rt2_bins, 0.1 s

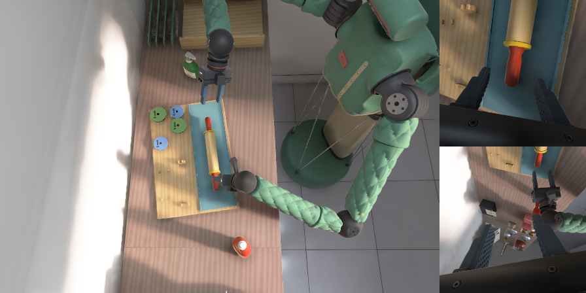R 750 -14 507, 40 47 -78, -90 3 -44, 53. L 799 180 125, 33 -41 -85, -84 28 -46, 60. Base. Camera 875 544 1607, -8 -33 -94, -93 37 -5

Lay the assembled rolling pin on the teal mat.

0 128 128 128 128 128 128 132 128 128 129 128 128 128 115 128 128 128
